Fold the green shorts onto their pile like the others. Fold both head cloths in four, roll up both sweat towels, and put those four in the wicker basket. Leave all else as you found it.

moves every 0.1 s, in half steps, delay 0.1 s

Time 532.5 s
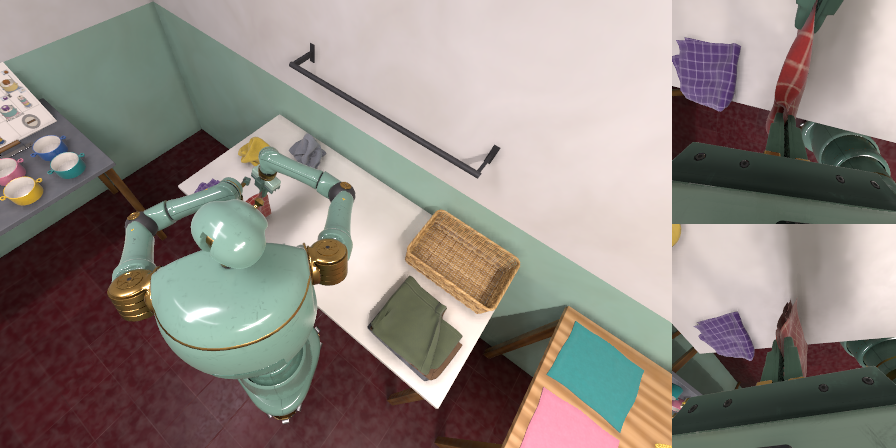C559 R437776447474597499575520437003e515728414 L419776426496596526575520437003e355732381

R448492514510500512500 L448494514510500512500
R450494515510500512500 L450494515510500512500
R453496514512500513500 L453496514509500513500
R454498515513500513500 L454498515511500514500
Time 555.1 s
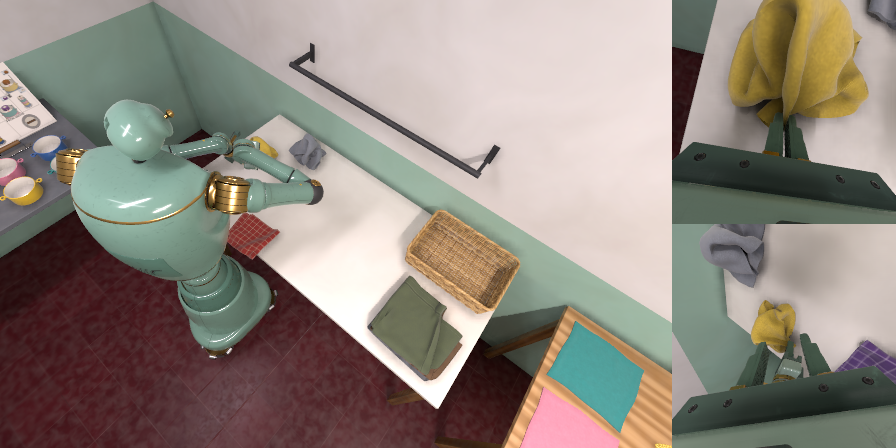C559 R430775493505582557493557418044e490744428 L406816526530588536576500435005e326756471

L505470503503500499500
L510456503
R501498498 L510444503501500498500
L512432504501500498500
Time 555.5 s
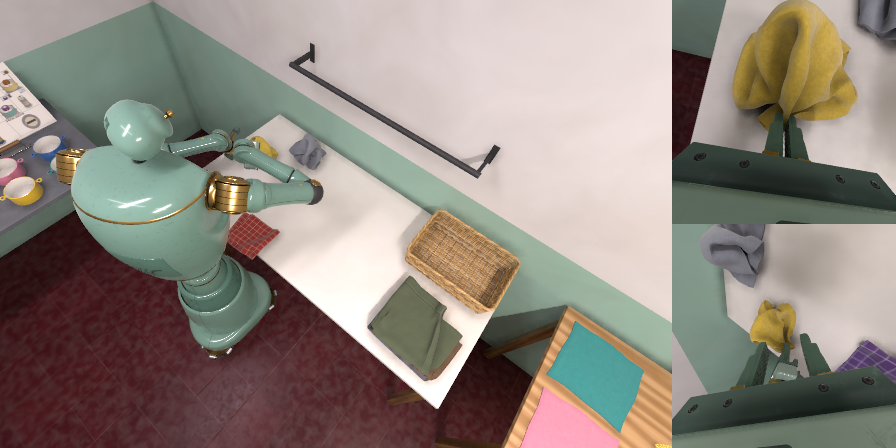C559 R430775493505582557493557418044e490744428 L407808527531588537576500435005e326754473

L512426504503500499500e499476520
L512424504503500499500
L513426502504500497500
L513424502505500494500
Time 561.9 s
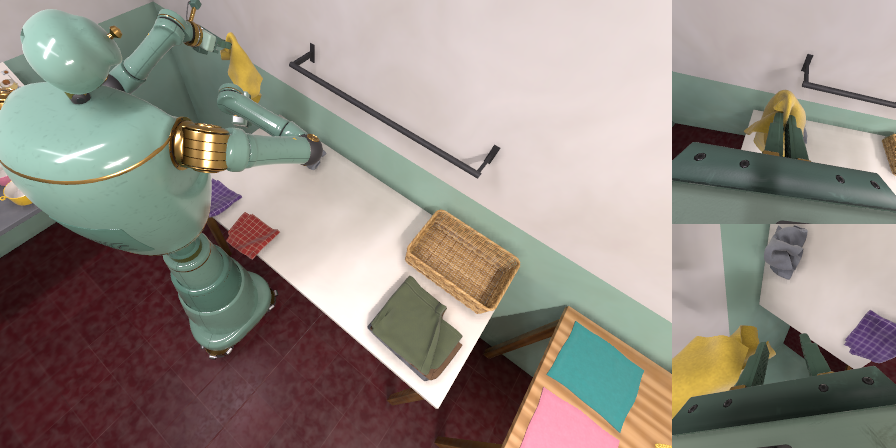C559 R430718493505582557493557418044e488684424 L417668527553557563576500436005e331679475

hold
hold
B499498499
B496495498
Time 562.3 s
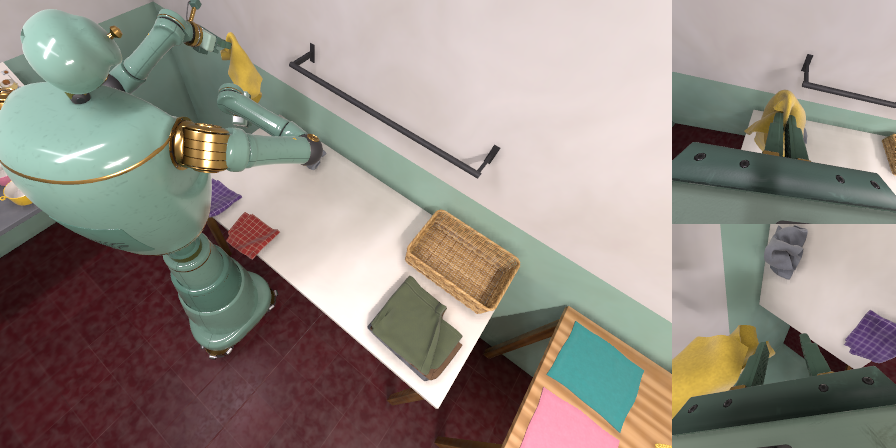C559 R431718493505582557493557418044e488684423 L417668527553557563576500436005e332679475

B493492497
L503496495500500500500 B491488496
B488485495
B485482494
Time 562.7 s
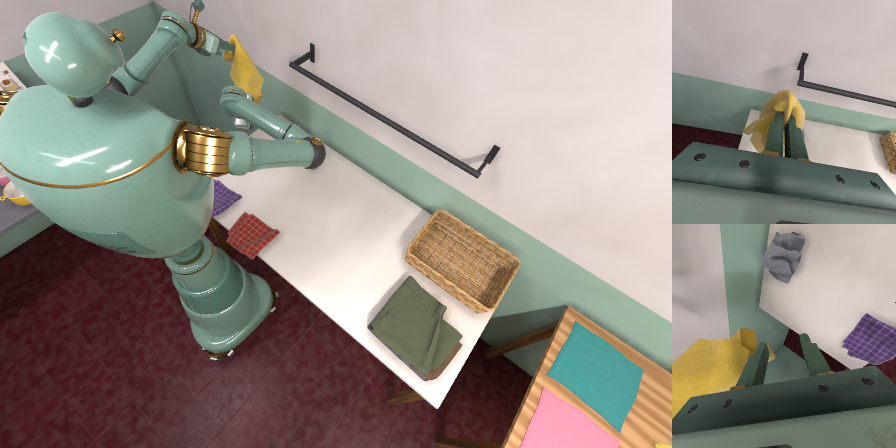C559 R435718488506582557492557418044e493684417 L422668522554557562576500435005e337679470

B483479493
B481476492
B479473492
B477471491
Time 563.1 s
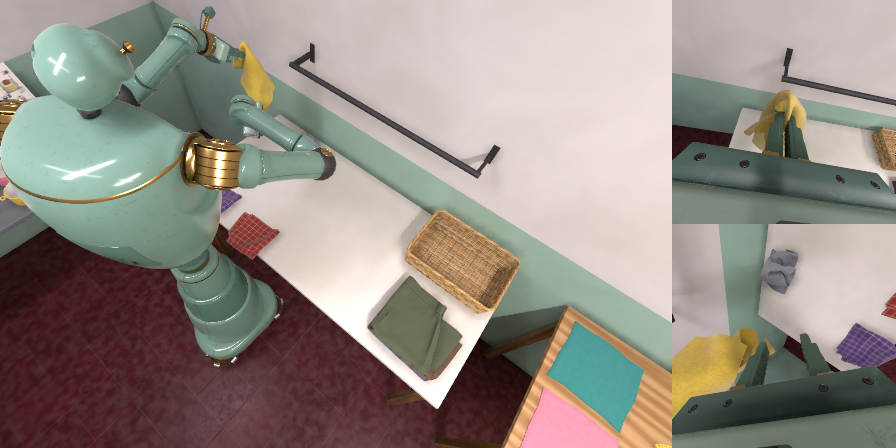C559 R446718477507582557490557418044e502684404 L433668511555557561574500433005e348679461

B476470490
B475468489
B473466489
B472466489
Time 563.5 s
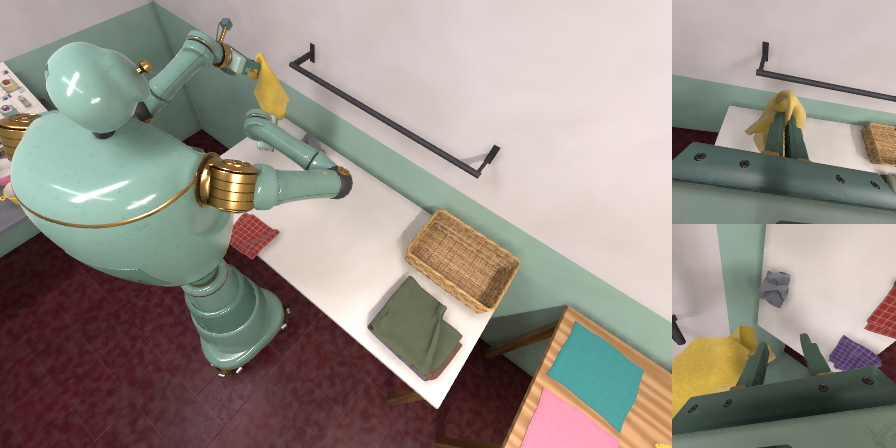C559 R460718461509582556488557419044e515684386 L449668496557557559572500431005e362679448

B472466489
B472465488
B472465488
B473466489
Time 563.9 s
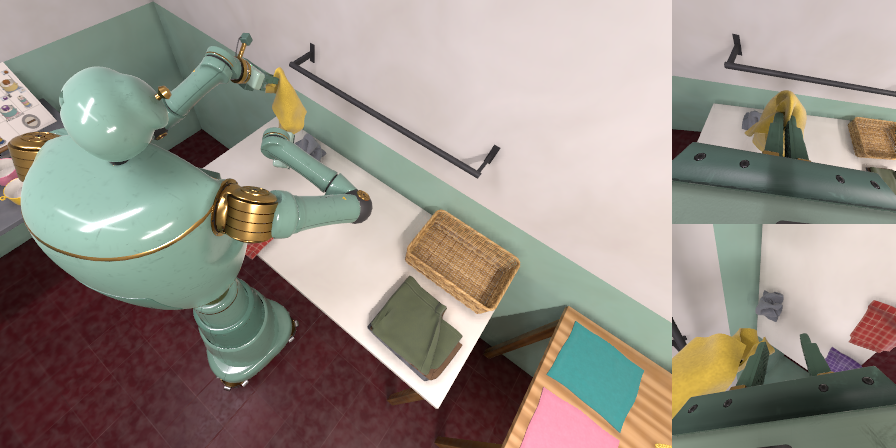C559 R475718443511582556485557419044e527684366 L465667478559557557570500428005e377679433

B474467489
L498500499 B475468489
B476470490
B477472491
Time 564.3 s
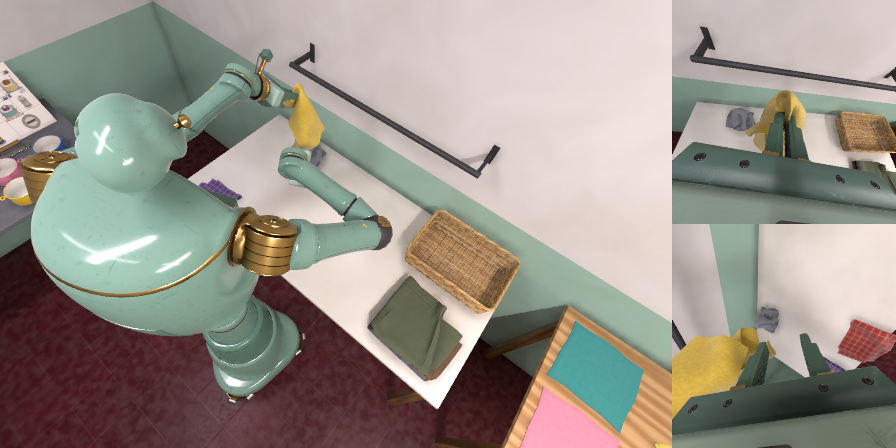C559 R488718427512582556482557420044e536684351 L479668463560557556568500426005e387679423

B479474492
B481476492
B484479493
B486482494
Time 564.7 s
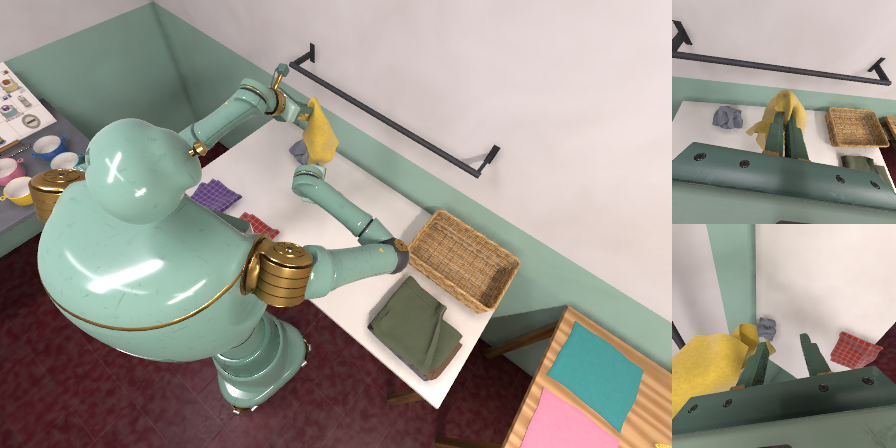C559 R500718411514582555480557420044e546684333 L492668447562557554565500424005e400679409

R499500502 B488486495
B491489497
B494492498
B497496498
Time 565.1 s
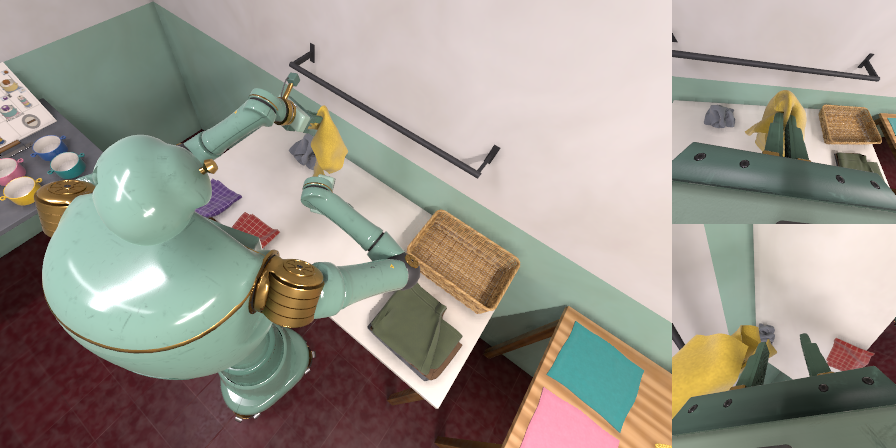C559 R505718404515582555479557421044e550684326 L497668440563557553564500424005e404679403

hold
hold
hold
hold
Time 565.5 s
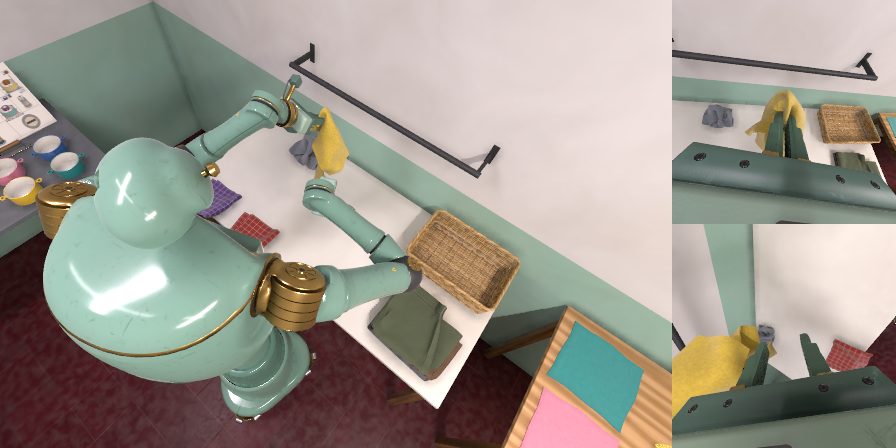C559 R505718403515582555479557421044e550684325 L498668439563557553564500423005e405679403

hold
hold
hold
hold
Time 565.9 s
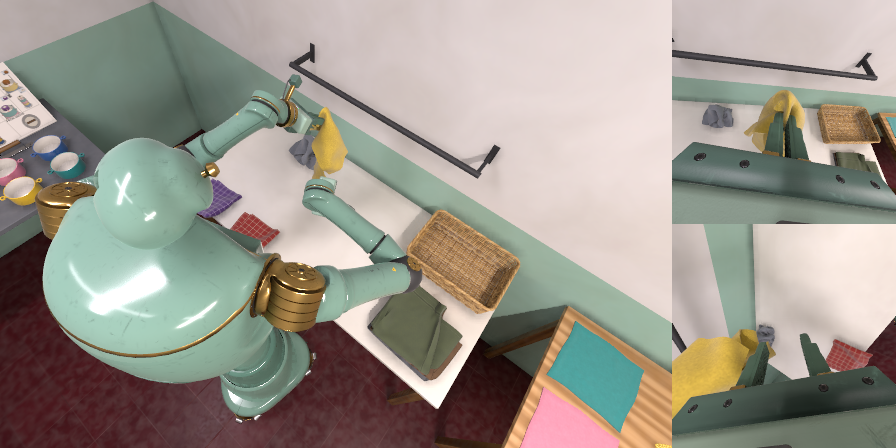C559 R506718403515582555479557421044e550684325 L498668439563557553564500423005e405679403

hold
hold
hold
hold
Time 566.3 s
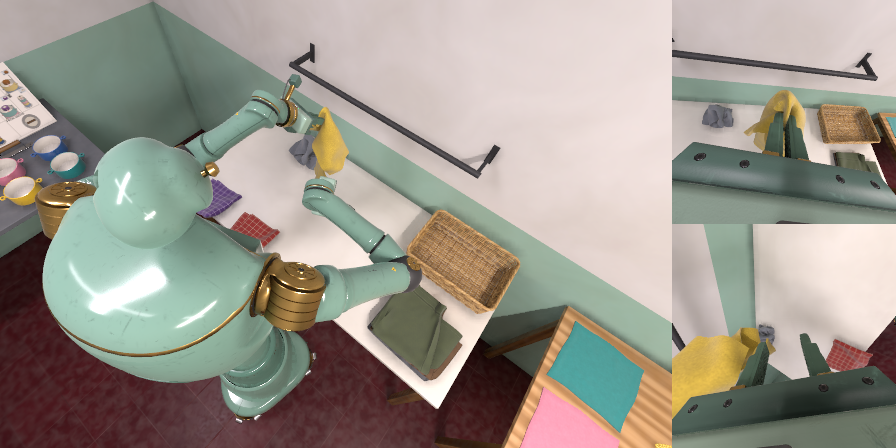C559 R505718403515582555479557421044e550684325 L498668439563557553564500423005e405679403

hold
hold
hold
hold
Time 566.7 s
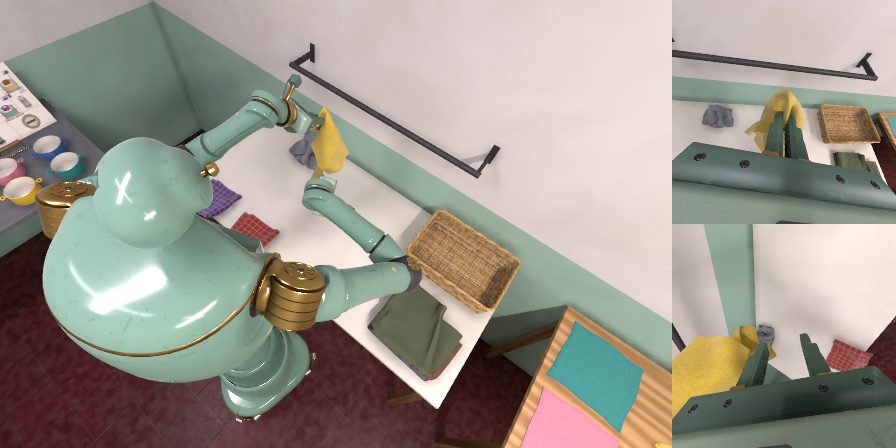C559 R505718403515582555479557421044e550684325 L498668439563557553564500423005e405679403

hold
hold
hold
hold
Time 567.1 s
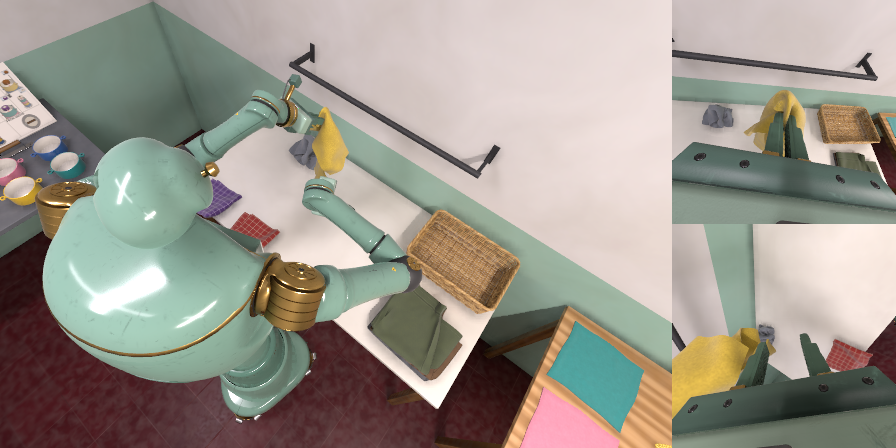C559 R505718403515582555479557421044e550684325 L498668439563557553564500423005e405679403

hold
hold
hold
hold
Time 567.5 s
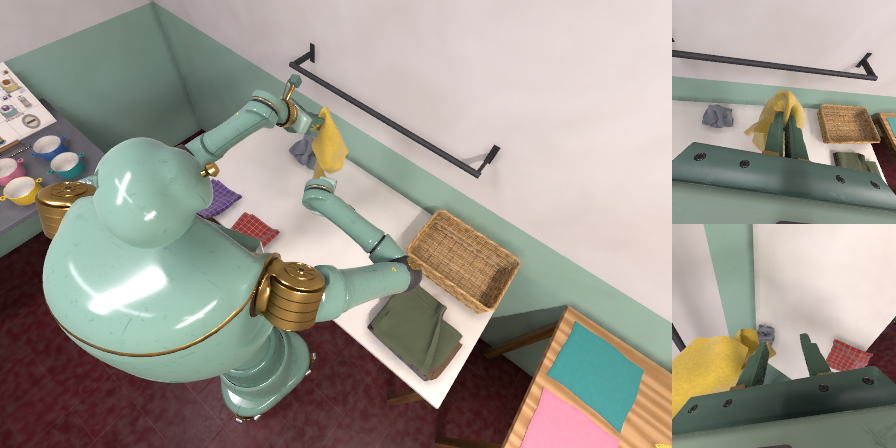C559 R505718403515582555479557421044e550684325 L498668439563557553564500423005e405679403

hold
hold
hold
hold
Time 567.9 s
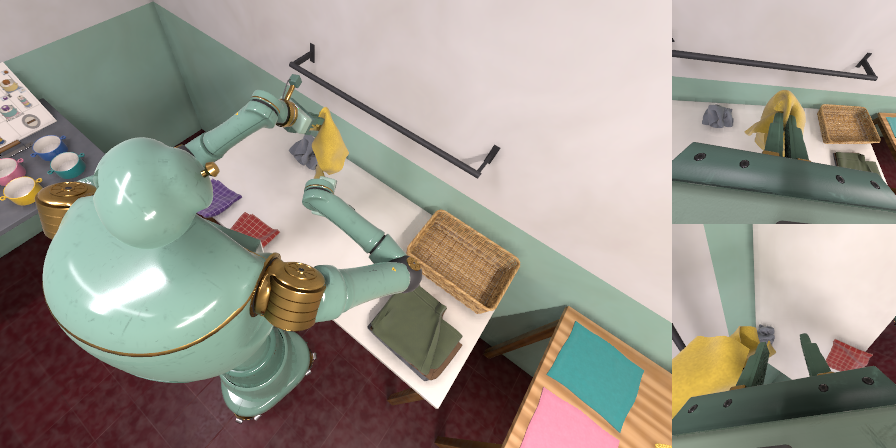C559 R505718403515582555479557421044e550684325 L498668439563557553564500423005e405679403

hold
hold
hold
hold
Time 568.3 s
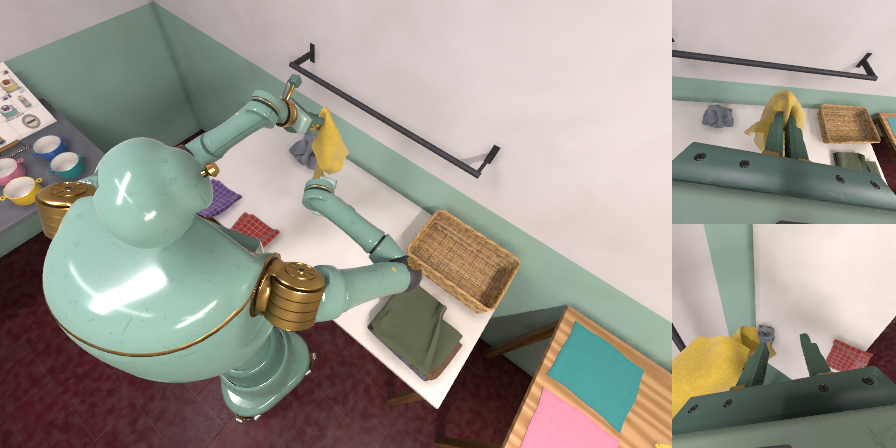C559 R505718403515582555479557421044e550684325 L498668439563557553564500423005e405679403

hold
hold
hold
hold
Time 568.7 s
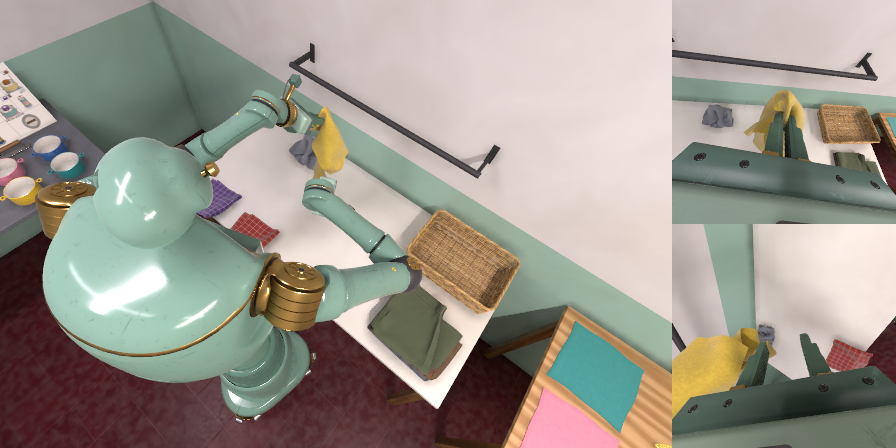C559 R505718403515582555479557421044e550684325 L498668439563557553564500423005e405679403

hold
hold
hold
hold
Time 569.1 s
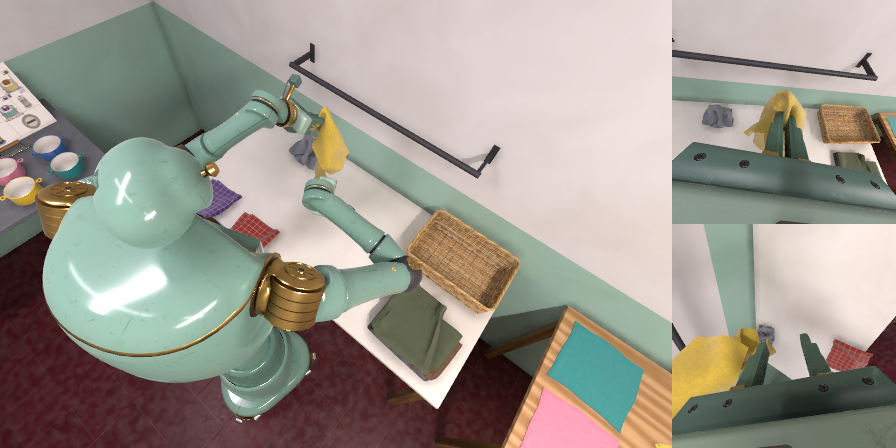C559 R505718403515582555479557421044e550684325 L498668439563557553564500423005e405679403

hold
hold
hold
hold
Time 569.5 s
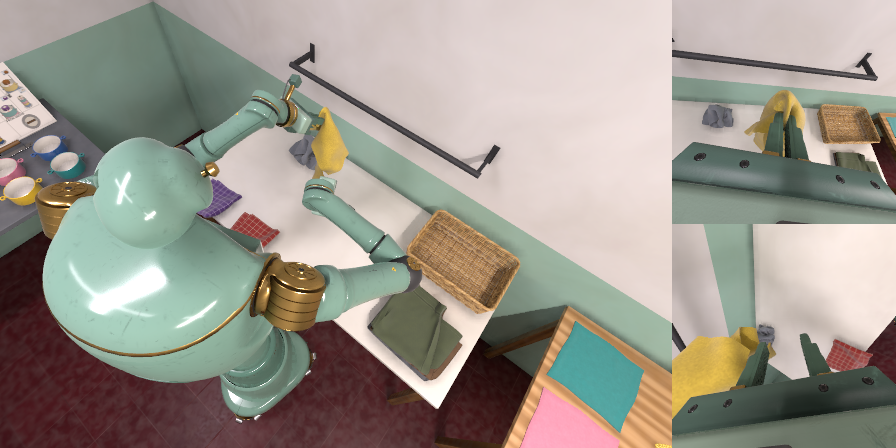C559 R505718403515582555479557421044e550684325 L498668439563557553564500423005e405679403

hold
hold
hold
hold
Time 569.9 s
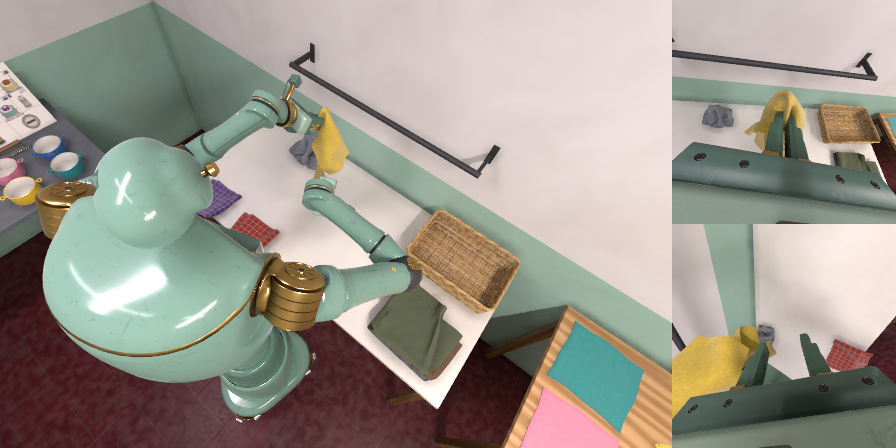C559 R505718403515582555479557421044e550684325 L498668439563557553564500423005e405679403

hold
hold
hold
hold
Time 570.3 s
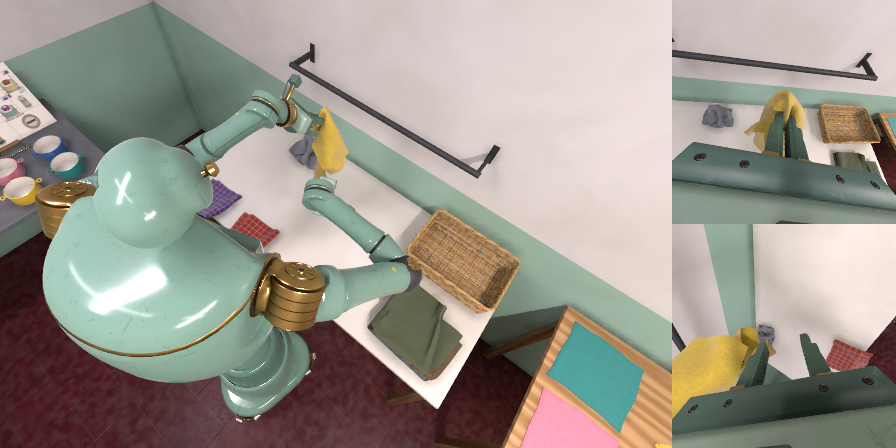C559 R505718403515582555479557421044e550684325 L498668439563557553564500423005e405679403

hold
hold
hold
hold
hold
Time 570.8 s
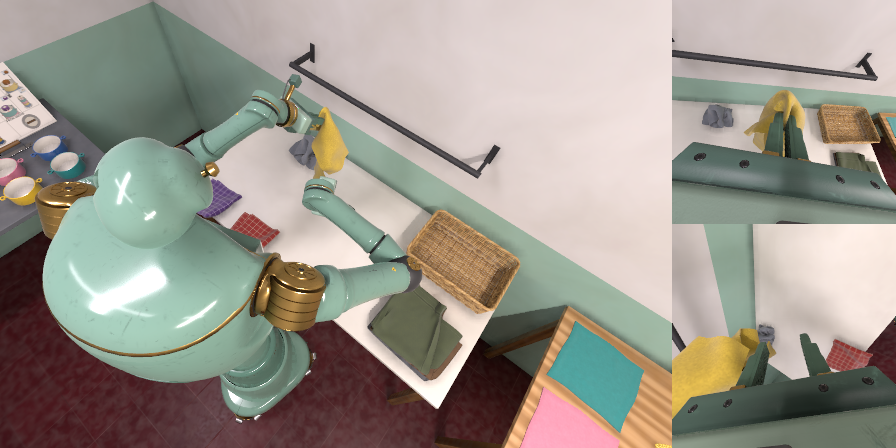C559 R505718403515582555479557421044e550684325 L498668439563557553564500423005e405679403

hold
hold
hold
hold
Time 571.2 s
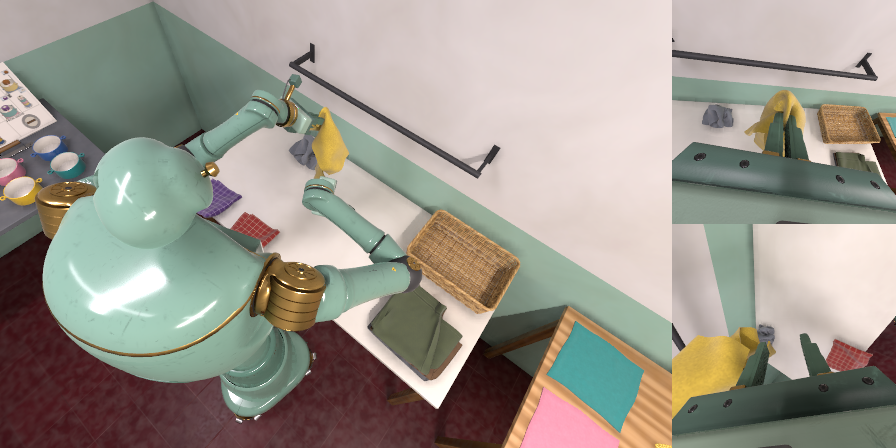C559 R505718403515582555479557421044e550684325 L498668439563557553564500423005e405679403

hold
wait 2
R498500499503502499500
R496502498506502501500
R493506496513504502500
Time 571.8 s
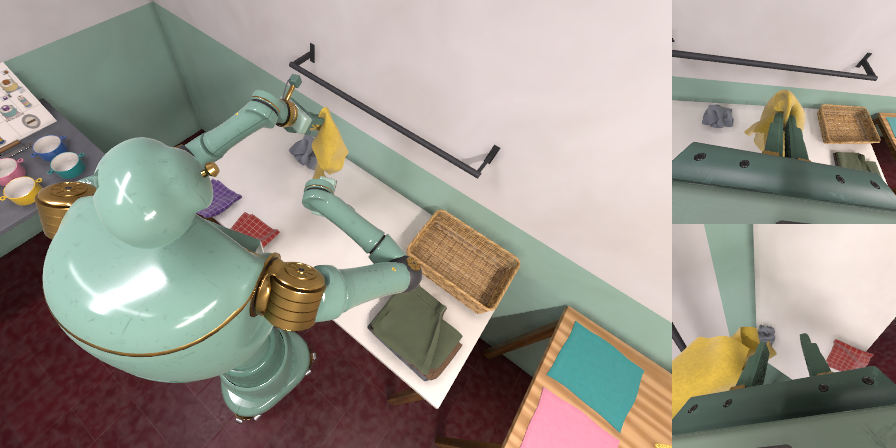C559 R505718403515581556478558422044e550685324 L498668439563557553564500423005e405679403

R491510495519508503500
R489512495524512501500
R488514494529514501503
R486514497532514503500
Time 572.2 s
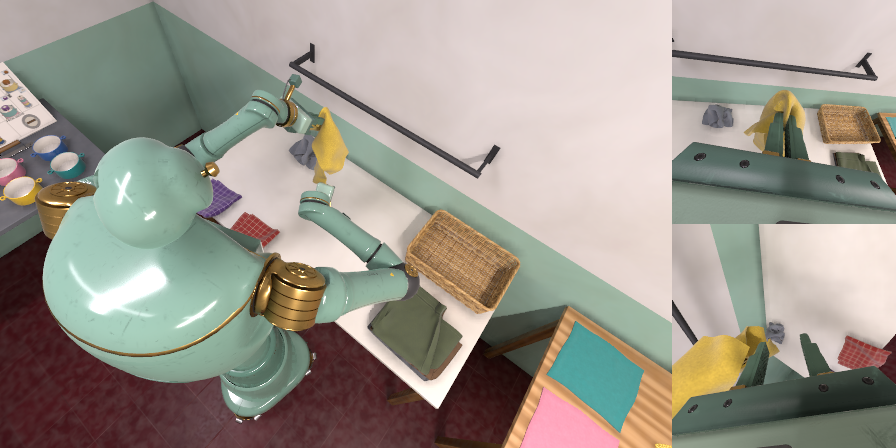C559 R503720402519572567472569433044e548691319 L498668439563557553564500423005e405679403

R487512500534514504500
R487512500534514504500
R487510500532514503500
R488508501532514503500
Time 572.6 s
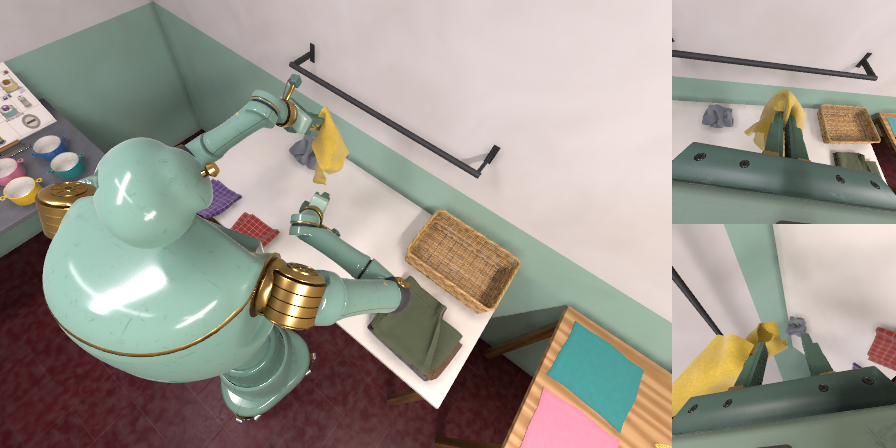C559 R501723402524556579464581453047e545697315 L498668439563557553564500423005e405679403

R489506504534514504500
R489504504535514502500
R489500504533514501500
R490498506532514503500
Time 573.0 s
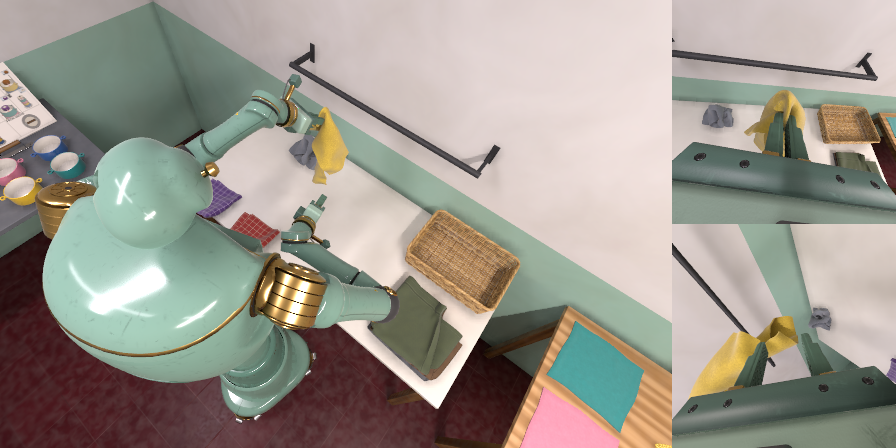C559 R498725403534533588458589482047e536705311 L498668439563557553564500423005e405679403

R492496507534514504500e467524503
R492494507534514504500e466522505
R491492509532514503500e461524507
R491492509532514503500e457524510
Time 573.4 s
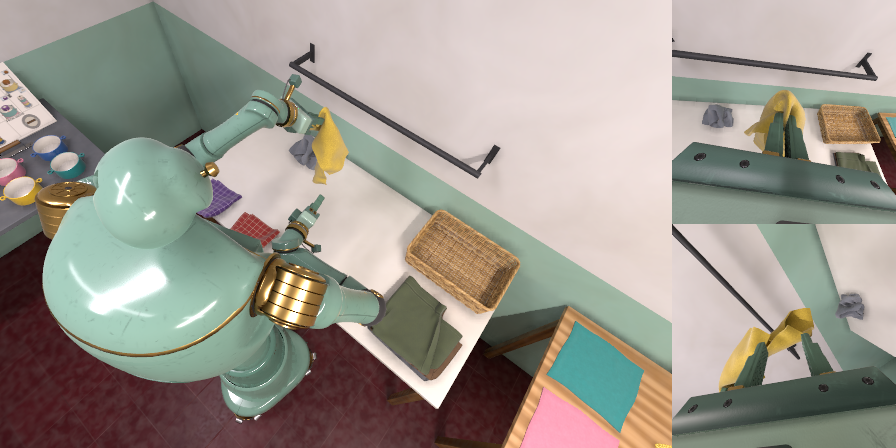C559 R496724405543512590455589510047e528711312 L498668439563557553564500423005e405679403

R492492512532514503500
R493492514532514503500
R494492517532514503503
R495494518532514503500
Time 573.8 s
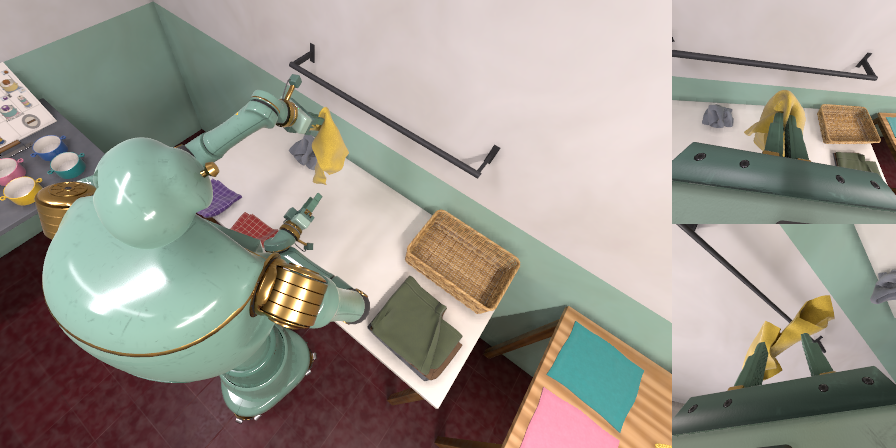C559 R495722408551493585455583534047e521715314 L498668439563557553564500423005e405679403

R495494518532516503500
R495494520531514505500
R495494520531512505500
R495494518526512502500
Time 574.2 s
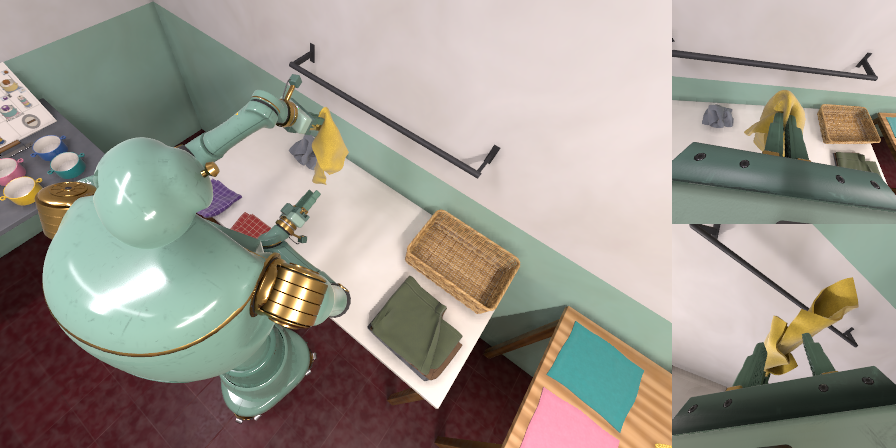C559 R494721413562472573459568561050e505718321 L498668439563557553564500423005e405679403

R497496514519510503500
R497496510513506502500
R497498505508502502500
hold
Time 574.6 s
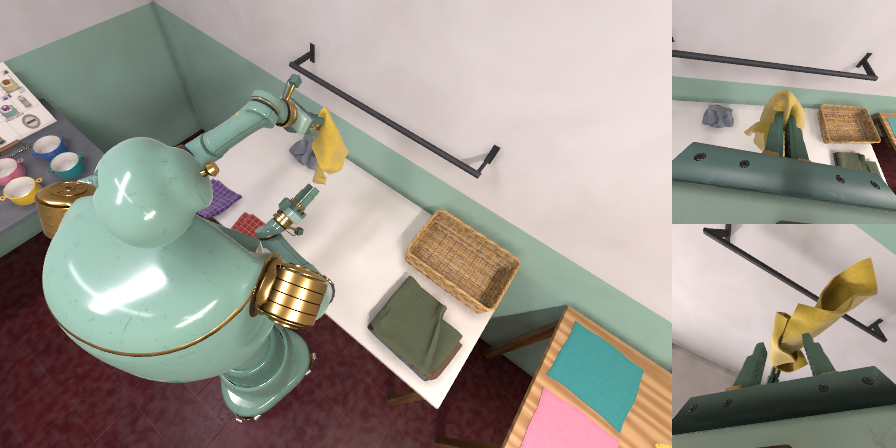C559 R493720416567463565462559572050e498718325 L498668439563557553564500423005e405679403

hold
hold
R503500499499498502500
R504500497498496504500
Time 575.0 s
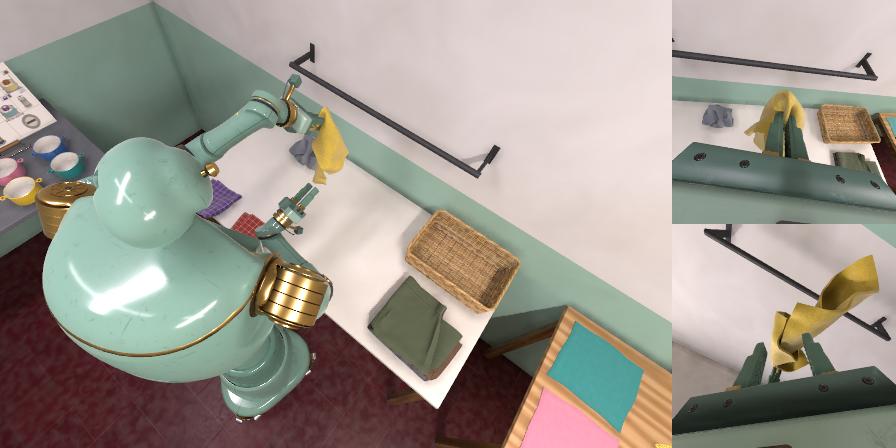C559 R493720416567464565461558572050e498718325 L498668439563557553564500423005e405679403

R507500495495492506500
R513500493491486509500
R516500490489480512500e564494476
R519502489487476516497
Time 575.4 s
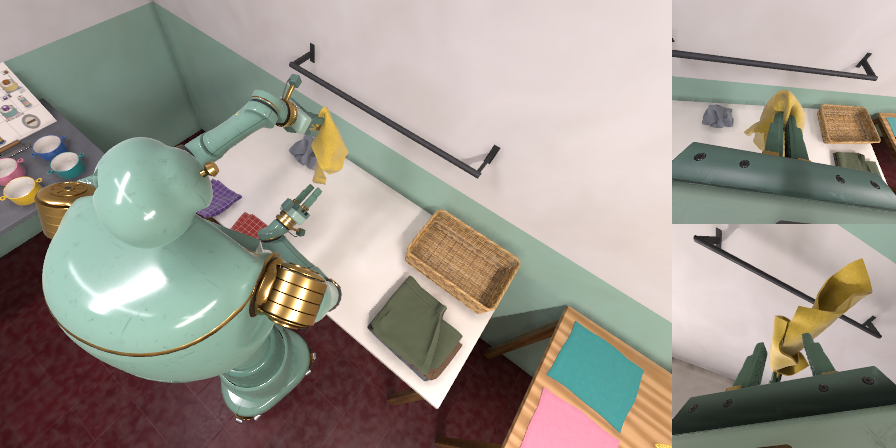C559 R496720414562472574450559564050e508718321 L498668439563557553564500423005e405679403

R521502490486476518500
R519500489486476518500
R516500490486474518500
R514502489486474518500
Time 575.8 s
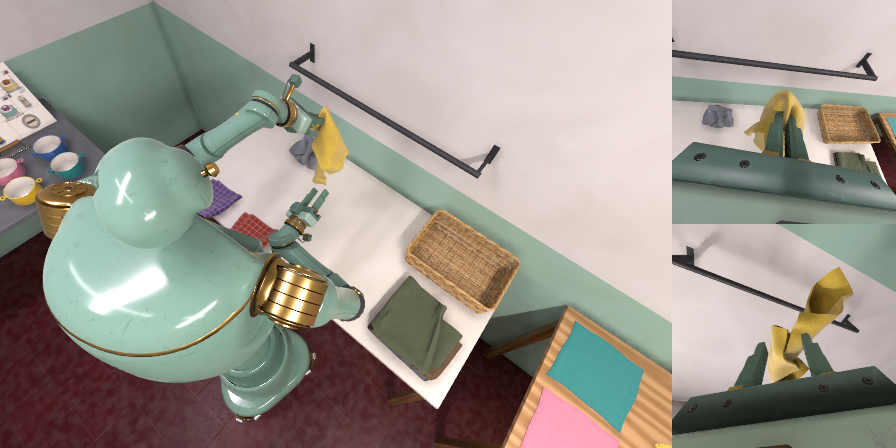C559 R500721412551487585434557549047e519715316 L498668439563557553564500423005e405679403

R513502491486474518500
R513500493486474518500
R512500495486474518500
R510502494485474517500e561452486
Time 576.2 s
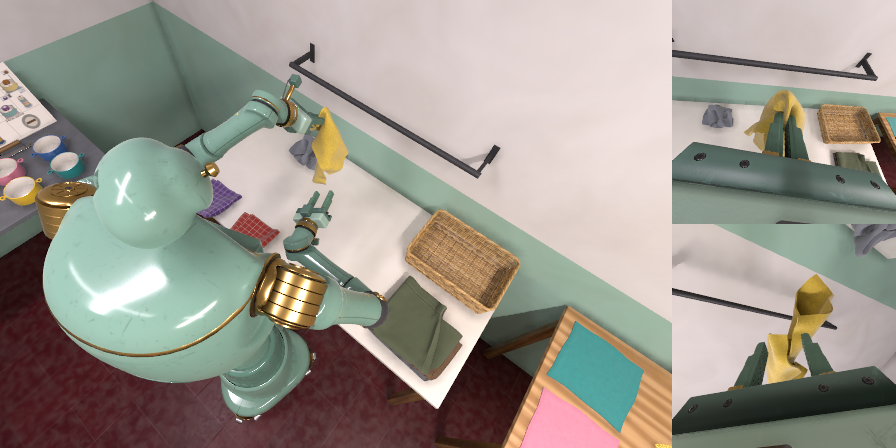C559 R503721411531505595417549525047e536706309 L498668439563557553564500423005e405679403

R507502495485474517500e556450490
R504502497486474518497e550452490
R501502498486474518500
R500500500486474518500
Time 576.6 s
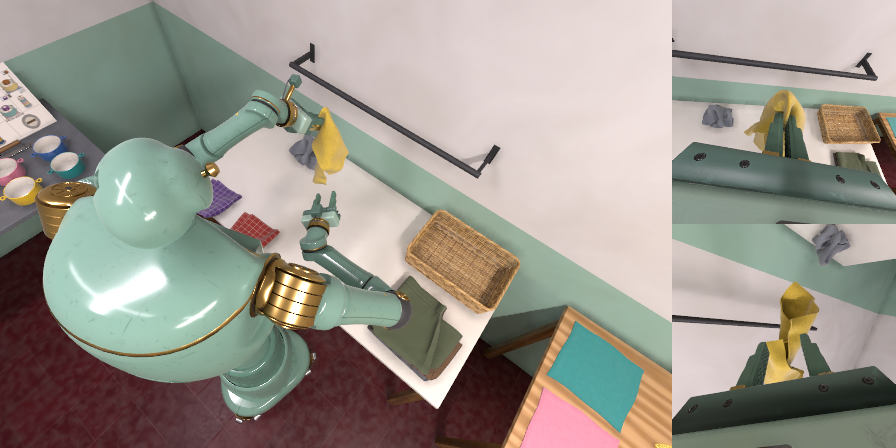C559 R504722410510518598408539503044e548695306 L498668439563557553564500423005e405679403

R499500502484474519500
R496502503484474519500
R497502505486474518500
R503500508486474518500
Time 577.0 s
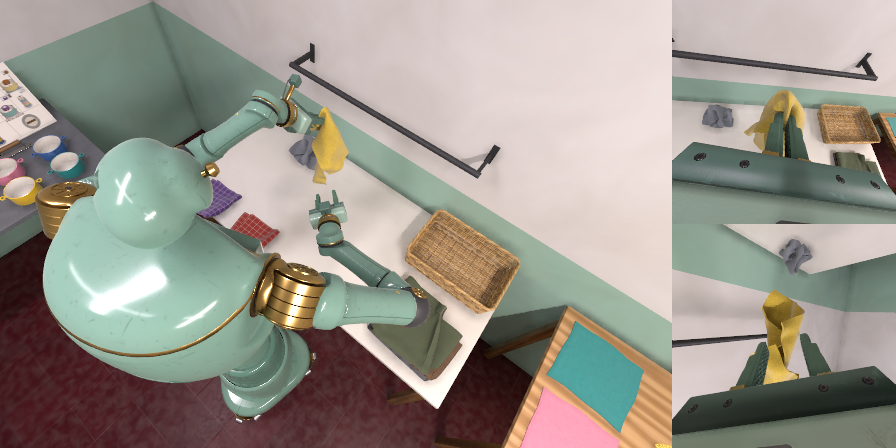C559 R503723411488529595405524481044e554686306 L498668439563557553564500423005e405679403

R504500511485474517500
R504500511485474517500
R504500513486474518500
R506500514486474520500
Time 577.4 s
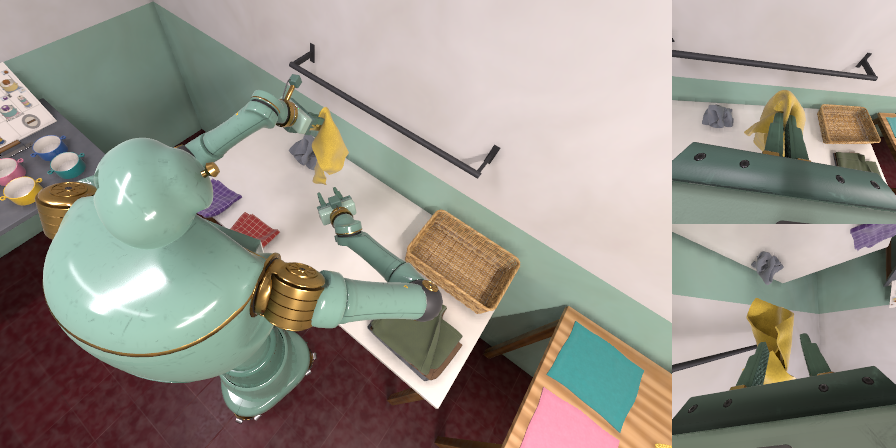C559 R504723413465535587409508460044e559678308 L498668439563557553564500423005e405679403

R508498515484474519500
R510498516485472517500
R511498519486472518500
R511498519486474518500
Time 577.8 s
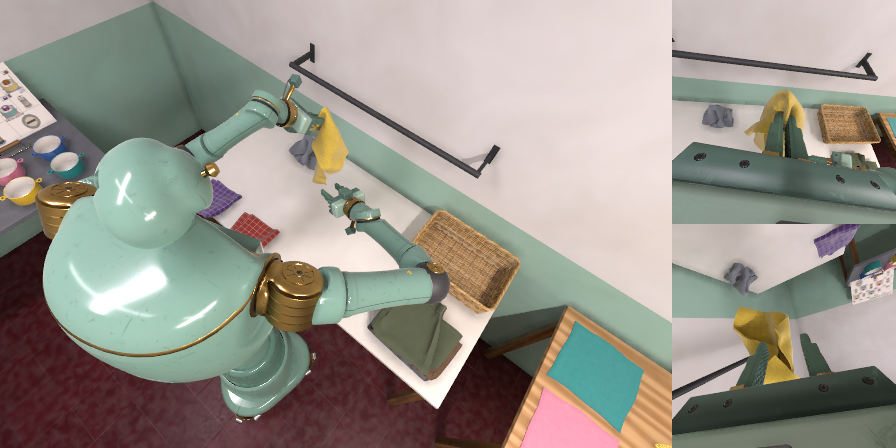C559 R506723417444538574419490443044e560669317 L498668439563557553564500423005e405679403

R509498518485474517500
R512498517485476517497
R510496516488480514500
R507496513490484511500
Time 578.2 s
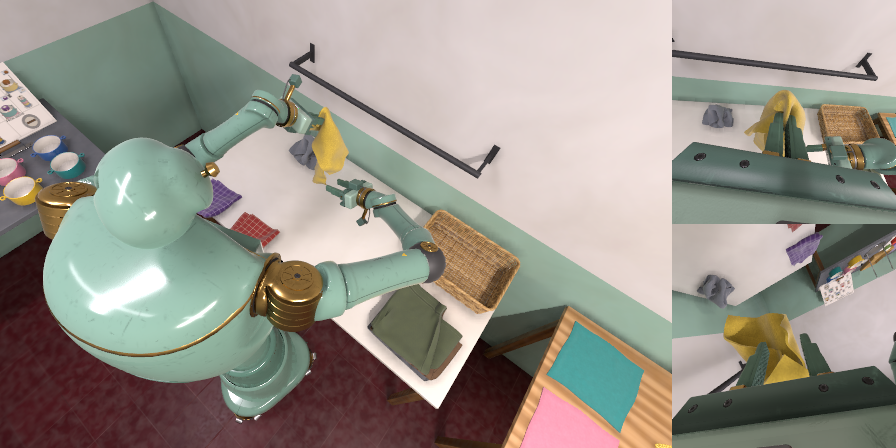C559 R509722422427536558432474431041e557666327 L498668439563557553564500423005e405679403

R504498506494488508500
R503498504497494505500
hold
hold
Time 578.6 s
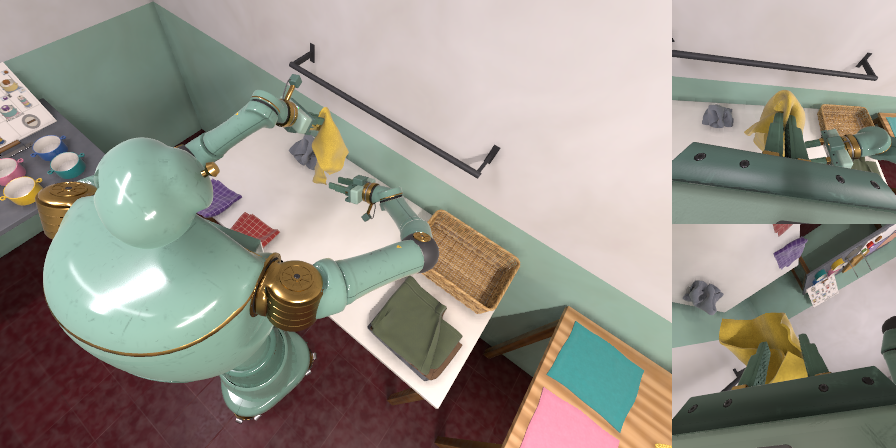C559 R510722423423535553437469428041e555666331 L498668439563557553564500423005e405679403

R498500499500500500500
hold
R497500501
R495500502
R489502504
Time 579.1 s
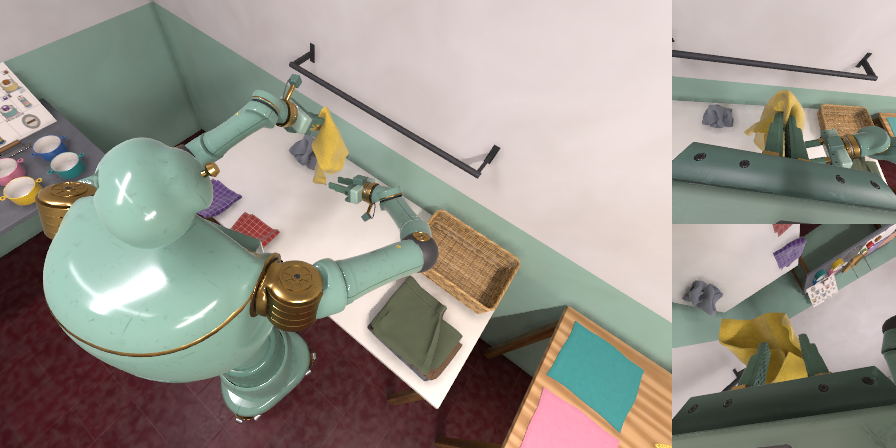C559 R509723423422535553437469428041e555667331 L498668439563557553564500423005e405679403

R481504506
R475508510
R470510514
R468510515
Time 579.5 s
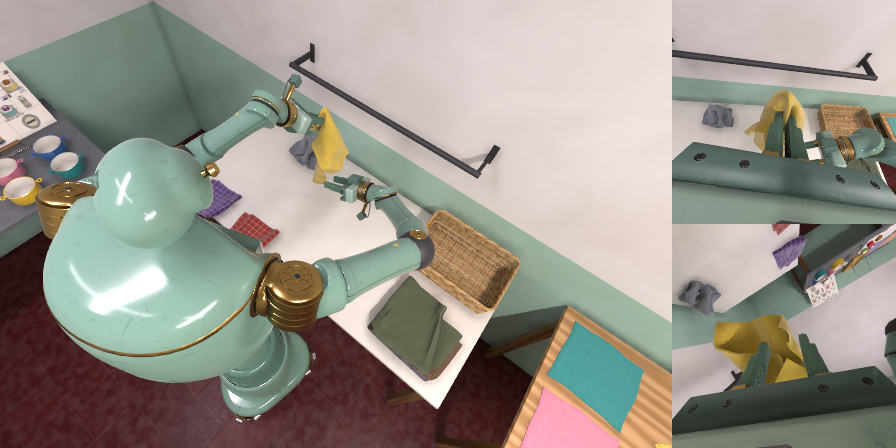C559 R504724425422535553438469428041e553668334 L498668439563557553564500423005e405679403

R469510518
R469510518
R469512518
R470512519
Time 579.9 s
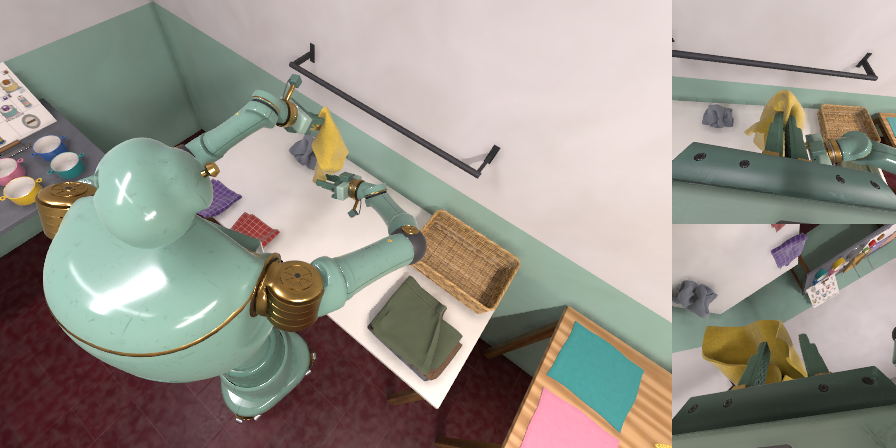C559 R497727429422535553438469428041e549671339 L498668439563557553564500423005e405679403

R471512517
R475512514
R481508511
R490504506
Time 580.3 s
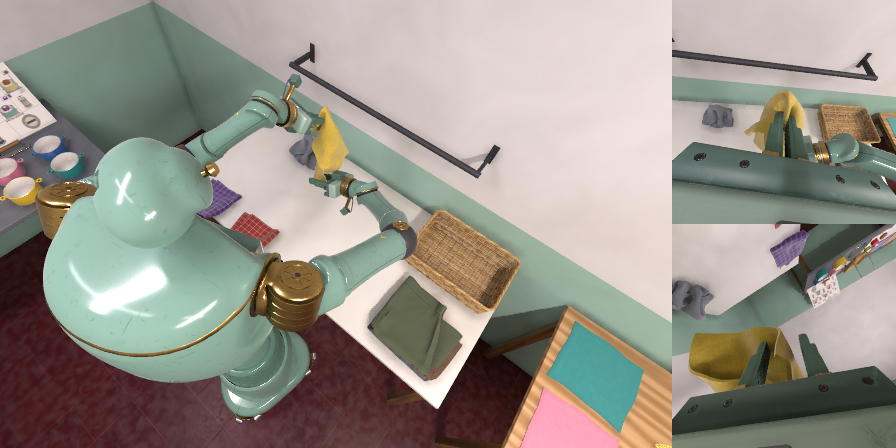C559 R492729433422535553438469428041e546673342 L498668439563557553564500423005e405679403

R496500503
hold
hold
hold
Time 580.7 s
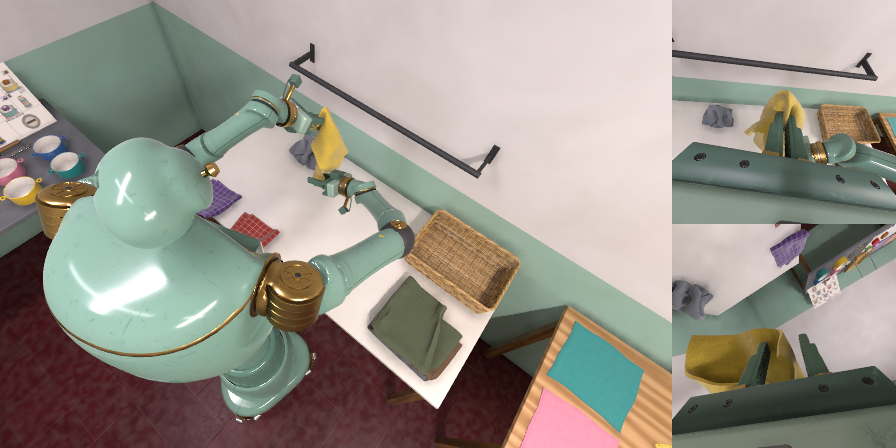C559 R492730433422535553437469428041e545674343 L498668439563557553564500423005e405679403

hold
hold
R498500499500498500480
hold
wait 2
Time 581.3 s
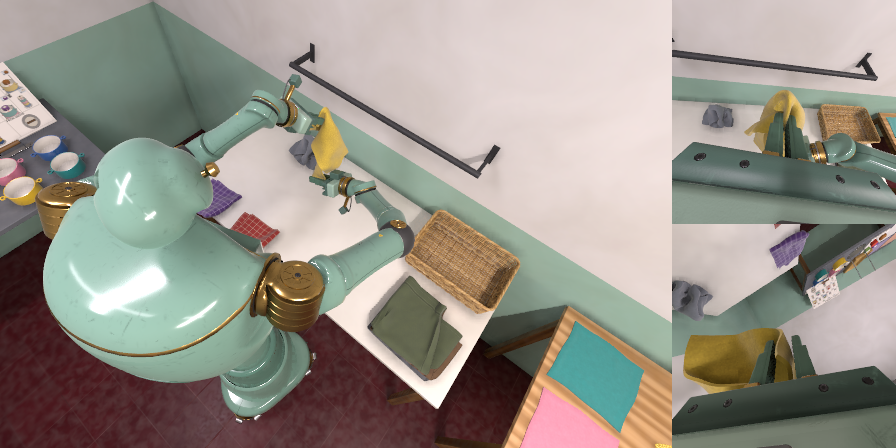C559 R491730433422535552438469428021e545674343 L498668439563557553564500423005e405679403

R501498498500500500490
R501498498500500500490
R498500499500500500494
R498500499500500500494
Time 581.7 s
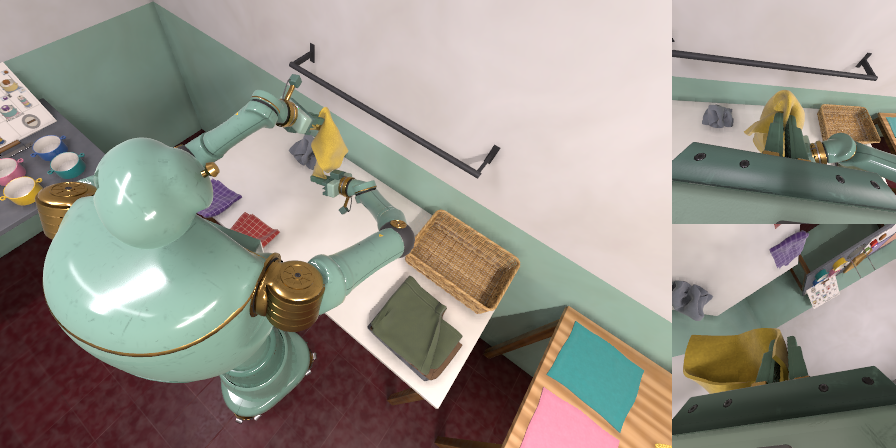C559 R492730433422535552438469428004e545674343 L498668439563557553564500423005e405679403

hold
hold
hold
hold
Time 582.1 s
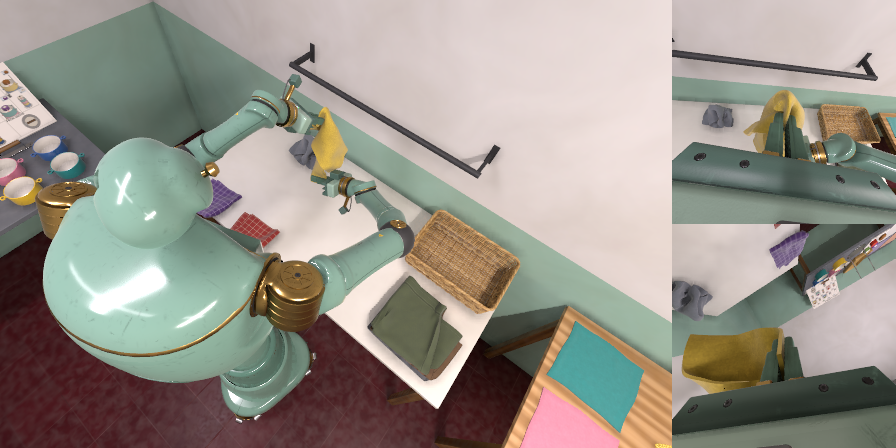C559 R491730433422535552438469428004e545674343 L498668439563557553564500423005e405679403

hold
hold
hold
hold
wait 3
